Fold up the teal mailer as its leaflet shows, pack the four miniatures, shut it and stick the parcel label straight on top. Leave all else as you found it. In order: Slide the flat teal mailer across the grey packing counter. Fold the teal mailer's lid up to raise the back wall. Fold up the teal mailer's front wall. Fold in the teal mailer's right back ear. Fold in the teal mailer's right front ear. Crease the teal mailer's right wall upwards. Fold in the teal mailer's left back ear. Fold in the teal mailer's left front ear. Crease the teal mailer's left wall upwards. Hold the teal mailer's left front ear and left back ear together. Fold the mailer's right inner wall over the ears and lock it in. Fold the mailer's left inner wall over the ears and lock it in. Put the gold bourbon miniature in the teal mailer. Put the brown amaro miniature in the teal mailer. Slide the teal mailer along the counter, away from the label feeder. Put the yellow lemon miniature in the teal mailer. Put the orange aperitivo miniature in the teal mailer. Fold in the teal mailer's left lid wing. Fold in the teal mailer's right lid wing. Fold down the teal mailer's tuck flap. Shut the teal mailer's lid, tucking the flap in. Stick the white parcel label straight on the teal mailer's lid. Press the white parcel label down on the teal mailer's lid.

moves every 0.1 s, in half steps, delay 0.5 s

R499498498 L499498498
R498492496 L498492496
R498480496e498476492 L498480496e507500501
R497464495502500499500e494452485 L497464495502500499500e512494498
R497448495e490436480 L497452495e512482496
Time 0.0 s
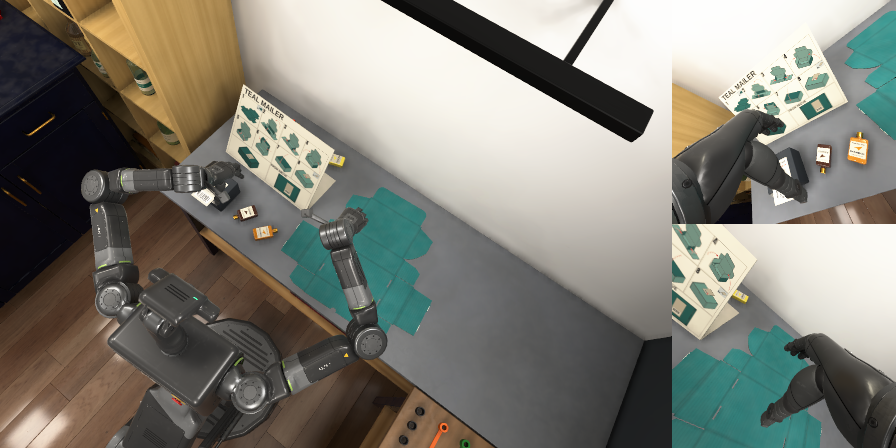C566 R533777367500600500553500585096t515488623i521606624m504606625r487607622l472604602e546771285 L441777400500600500447500415096t515512623i521394624m504394625r487393622l472396602e356762388

R497442495e489432483 L497444495e512470492
R498438496e487430489 L499438498e517466493
R500446500e488440490 L500446500e514468493
R500454500e489446492 L500454500e507468492
R500456500e491446491 L499454498e504464491
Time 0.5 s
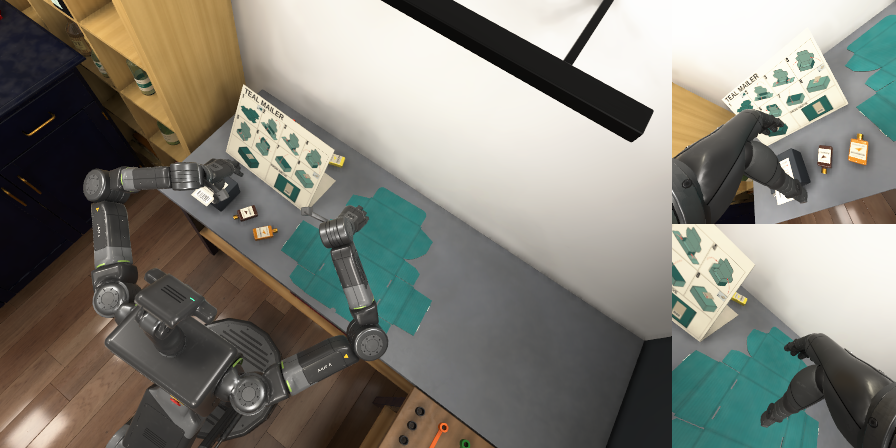C566 R533772367500600500553500585096t515488623i521606624m504606625r487607622l472604602e545766284 L441772400500600500447500415096t515512623i521394624m504394625r487393622l472396602e358761388

R499456498e491450491 L499458498e505466493
R499460498e492454493 L499460498e506472495
R499464498e493460495 L502464499e506474495
R500462500e493456495 L502462499e508470494
R500456500e493450495 L499456498e505466493
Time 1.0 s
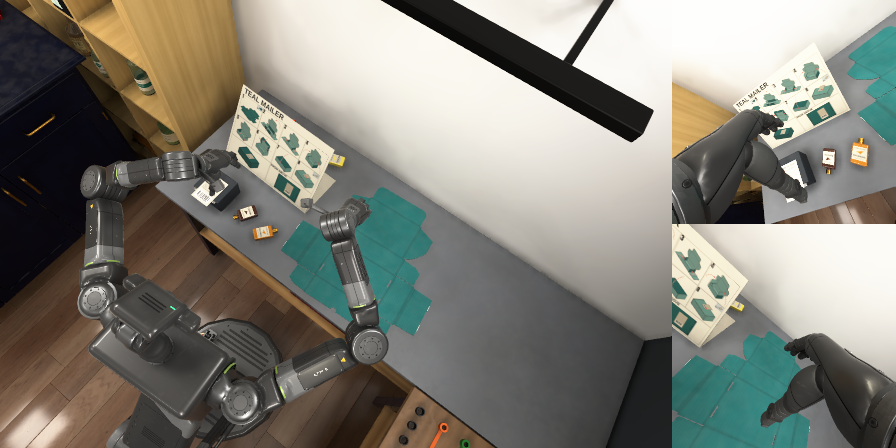C566 R532758367500600500553500585096t515488623i521606624m504606625r487607622l472604602e542747280 L441758400500600500447500415096t515512623i521394624m504394625r487393622l472396602e360751386

R499452498e493446495 L499452498e508464494
R499454498e493446495 L499452498e511468494
R500460500e495448494 L500458500e511472494
R502466499e496452493 L500466500e509476495
R501480497e497468495 L500480500e512488496
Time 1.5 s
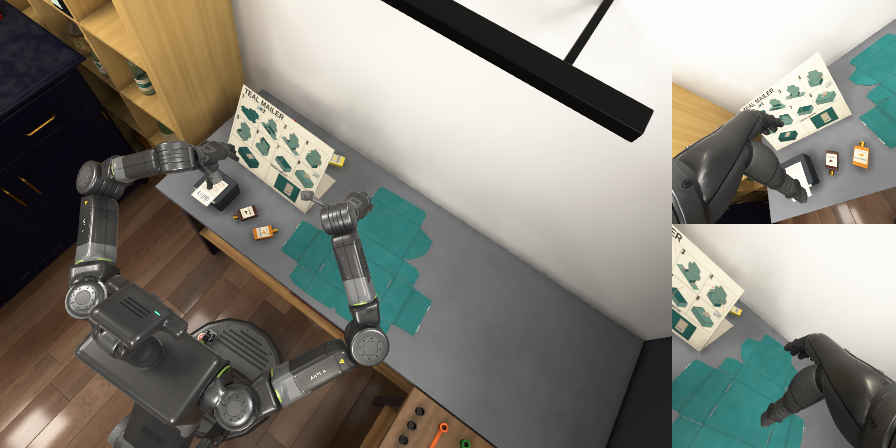C566 R533748367500600500553500585096t515488623i521606624m504606625r487607622l472604602e540736278 L441749400500600500447500415096t515512623i521394624m504394625r487393622l472396602e362743384

R499492498 L499492498e511502499
L499498498498500501500
R499496498
L499496498500500500500
L498496496
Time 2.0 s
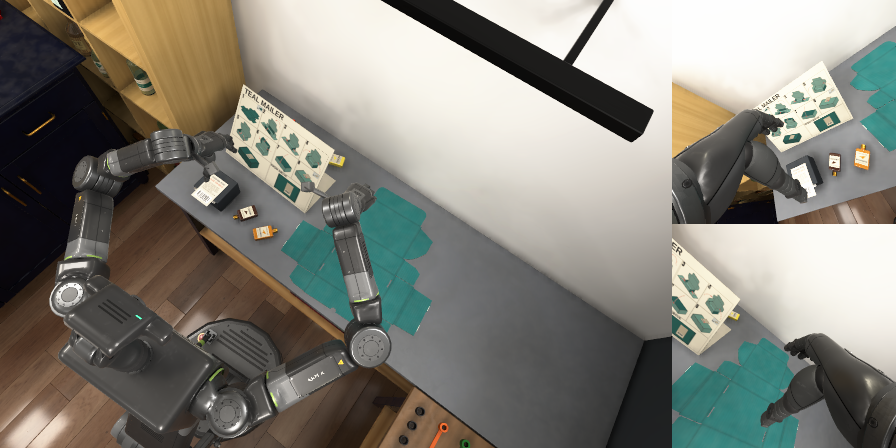C566 R533739367500600500553500585096t515488623i521606624m504606625r487607622l472604602e539724277 L441740400500600500447500415096t515512623i521394624m504394625r487393622l472396602e364737383

L498496496
R496498497499500503500
R492502502501500506500
R485508506505500513500
R475512508509500522500e505516493
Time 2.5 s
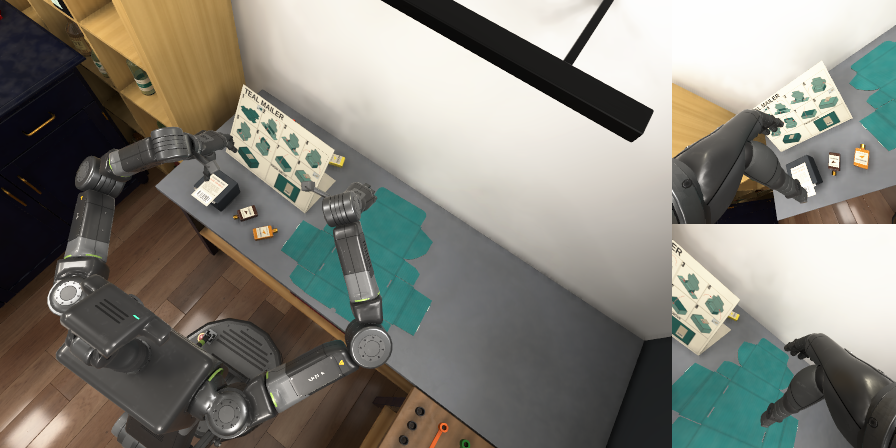C566 R533739367500600500553500585096t515488623i521606624m504606625r487607622l472604602e539723276 L441740400500600500447500415096t515512623i521394624m504394625r487393622l472396602e365738383

R466516509514502531500e508516489
R456518511517504541500e510522481
R449518511518506552500e510528481
R440514511519506562500e512534480
R436504511519510571500e512536476
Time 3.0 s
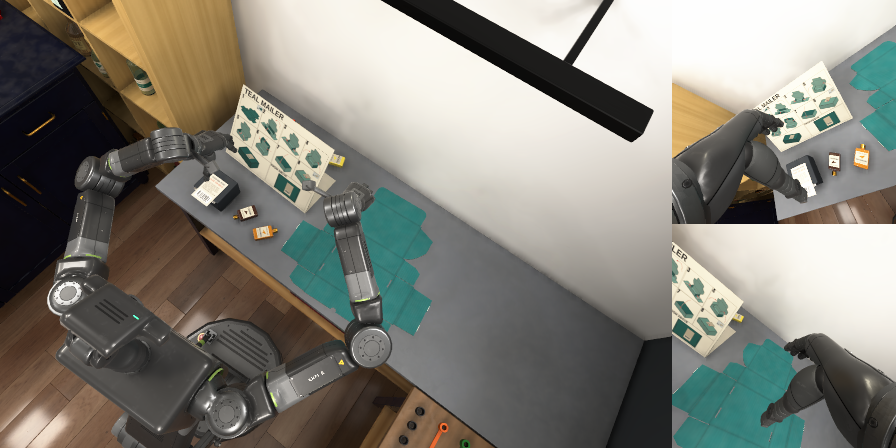C566 R531741368494600502553502585096t515488623i521606624m504606625r487607622l472604602e539724277 L441740400500600500447500415096t515512623i521394624m504394625r487393622l472396602e365738383

R435496509517514581500e512542476
R437482504515518594500e512544471
R445470499512522602500e512548462
R461454495508526611500e511546456
R480446492504530620500e510546454
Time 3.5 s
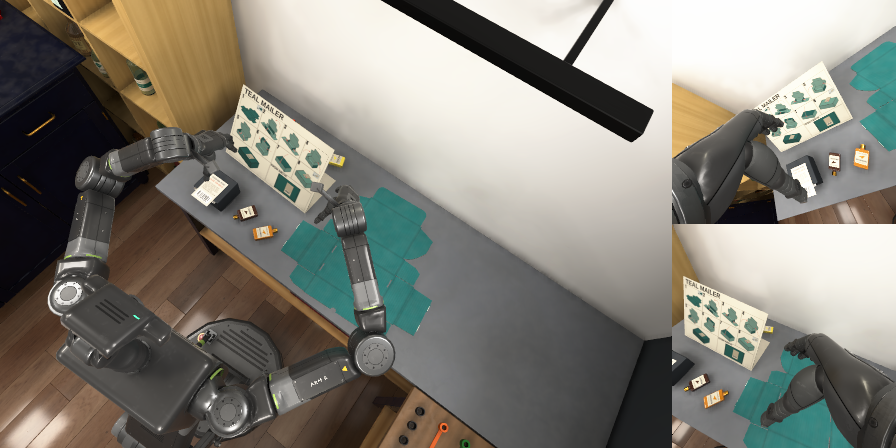C566 R515745372449584518554515583096t515488623i521606624m504606625r487607622l472604602e542732271 L441740400500600500447500415096t515512623i521394624m504394625r487393622l472396602e365738383

R506442490498532627500e508548451
R535438489493532634500e506544450
R565444487488534642500e504540446
R593462483483534646500e502540438
R614486477480536648500
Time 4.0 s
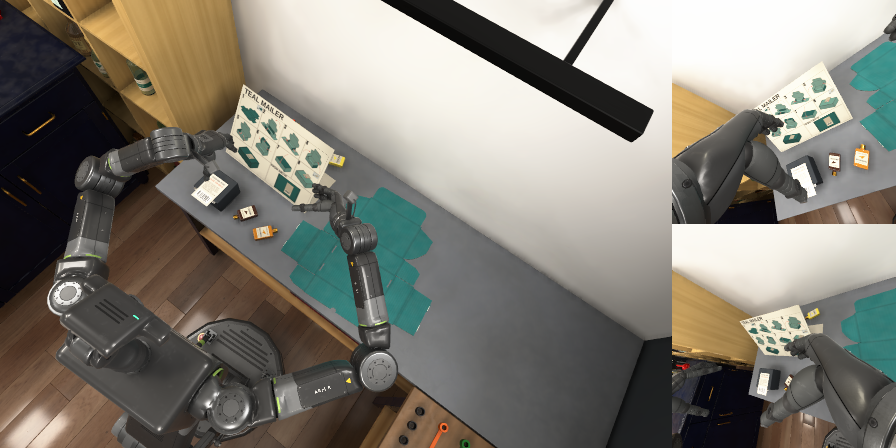C566 R502736374410523536543548577096t515488623i521606624m504606625r487607622l472604602e544741264 L441740400500600500447500415096t515512623i521394624m504394625r487393622l472396602e365738383

R634512471479536651500
R642544465479538651500
R642578458478540653500
R630606446478542649500
R614632434480546643500
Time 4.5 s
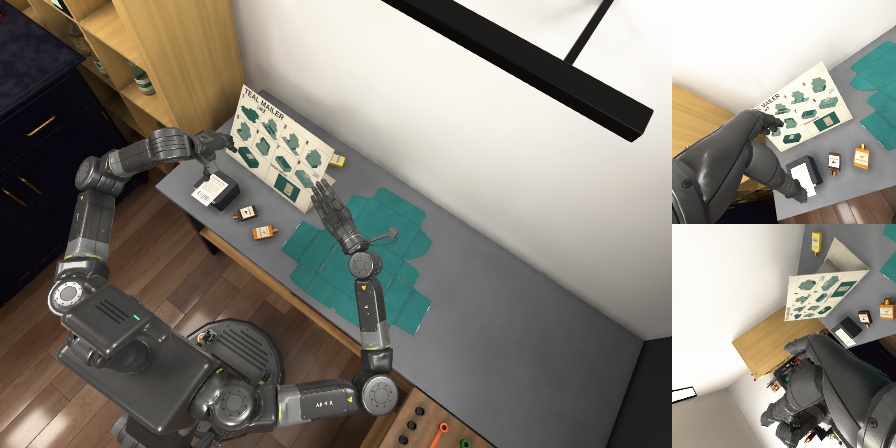C566 R518721372454437562484575564096t515488623i521606624m504606625r487607622l472604602e546751251 L441740400500600500447500415096t515512623i521394624m504394625r487393622l472396602e365738383

R594650420478550640500
R572660409481554636500
R552648401483556628500
R538628399490558620500
R528602402496558610500
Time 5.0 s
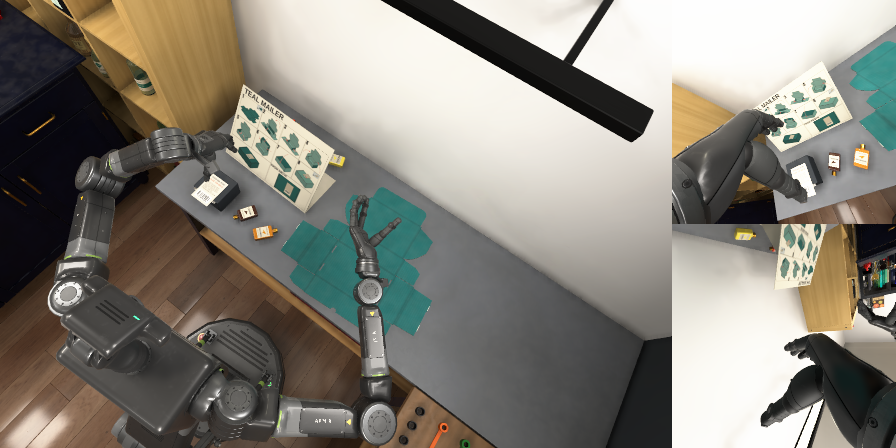C566 R556739362558462572433528569096t515488623i521606624m504606625r487607622l472604602e545757235 L442740400500600500447500415096t515512623i521394624m504394625r487393622l472396602e365738383

R518582409501558598500
R509564417503558589500
R499552424503556580500
R492542432501554572500e492488472
R488534441500550561500
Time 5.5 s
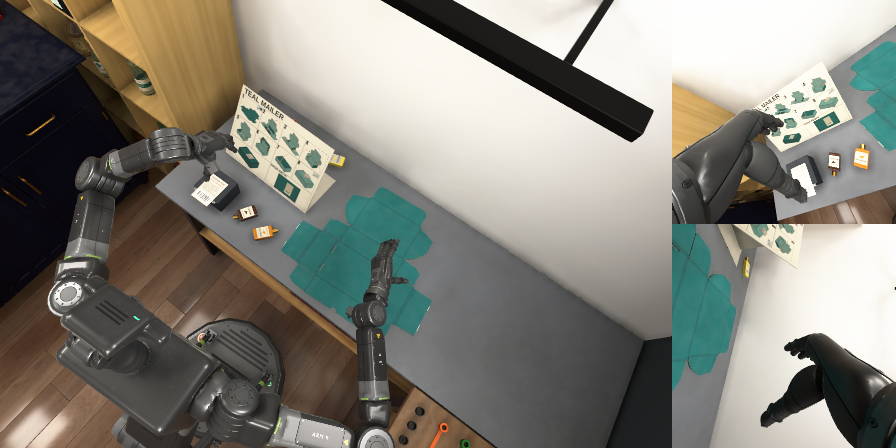C566 R573779338575555536472478593096t515488623i521606624m504606625r487607622l472604602e543756221 L442740400500600500447500415096t515512623i521394624m504394625r487393622l472396602e365738383

R484528447499544555500
R486518455499540546500
R486512464499534537500
R488508472499526528500
R489506479498520519500
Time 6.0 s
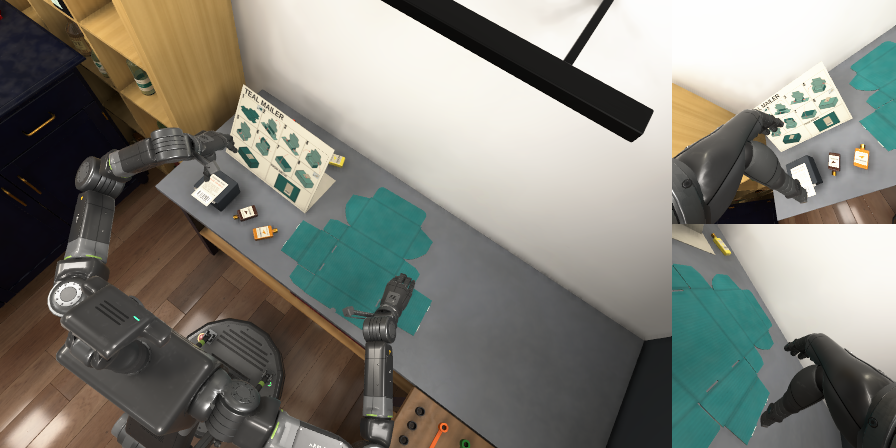C566 R572796316526596509540481590096t515488623i521606624m504606625r487607622l472604602e540751212 L442740400500600500447500415096t515512623i521394624m504394625r487393622l472396602e365738383

R493502486499512512500
R495498494499506507500
hold
hold
hold
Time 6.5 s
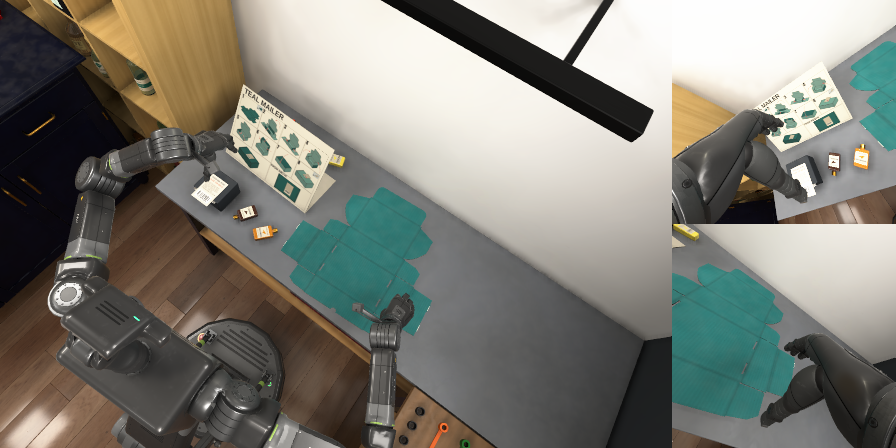C566 R569801307498600505566498575096t515488623i521606624m504606625r487607622l472604602e540747209 L442740400500600500447500415096t515512623i521394624m504394625r487393622l472396602e365738383

R497498499
hold
B500497502
B500490508
B501479516
B502468524
B503458531
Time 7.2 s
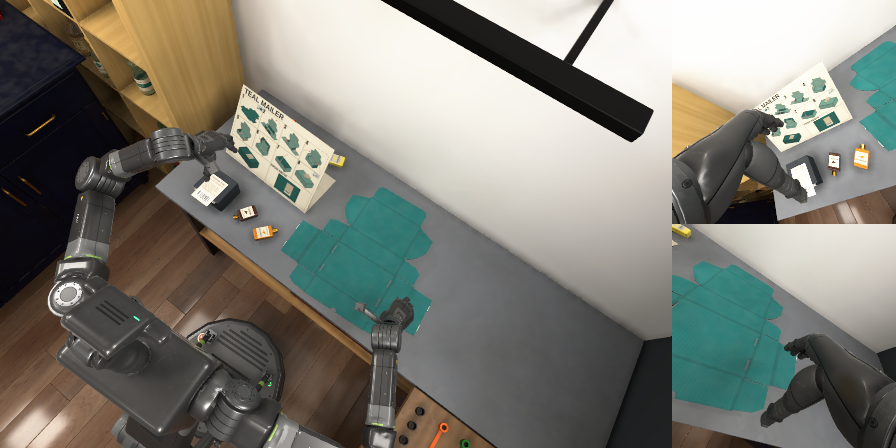C566 R568801306494600505568500573096t515488623i521606624m504606625r487607622l472604602e540747208 L442740400500600500447500415096t515512623i521394624m504394625r487393622l472396602e365738383

B503451537
B504445542
B504442545
B505442545
B505443543
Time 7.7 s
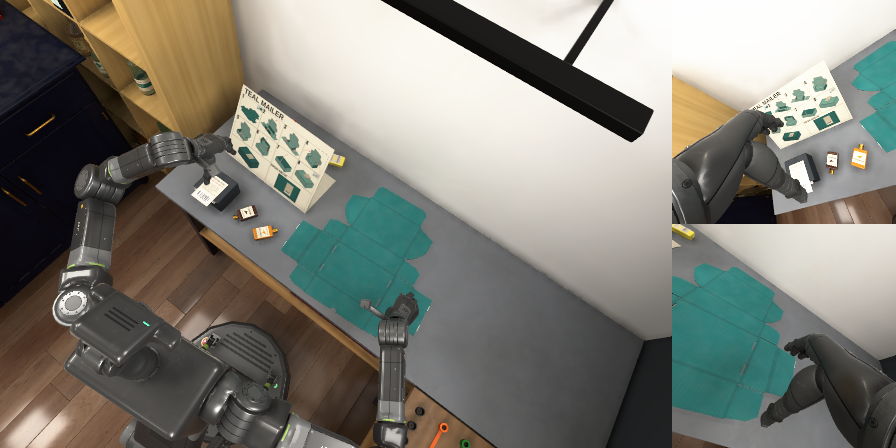C566 R574800310495600504564500577096t515488623i521606624m504606625r487607622l472604602e549747210 L442740397500600500451500413096t515512623i521394624m504394625r487393622l472396602e367738378

B504447540
B503452536
B502461530
B502470523
B501481515
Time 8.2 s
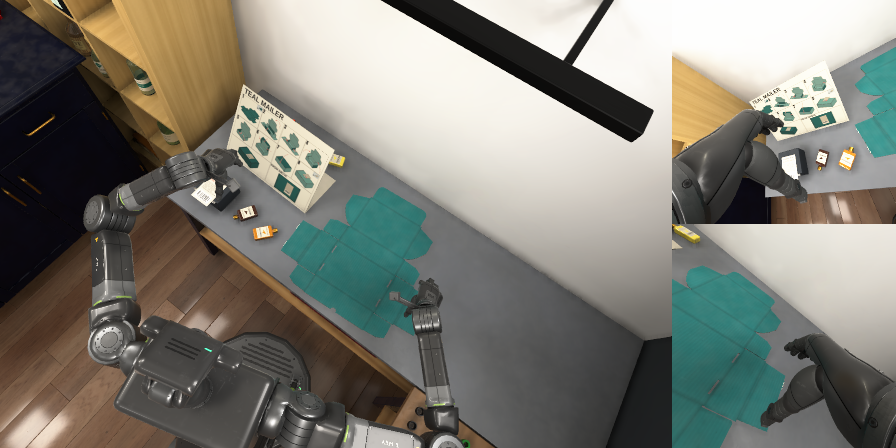C566 R593801320494600504551500586096t515488623i521606624m504606625r487607622l472604602e581747218 L450739386500600500465500406096t515512623i521394624m504394625r487393622l472396602e377738356

hold
hold
hold
hold
hold
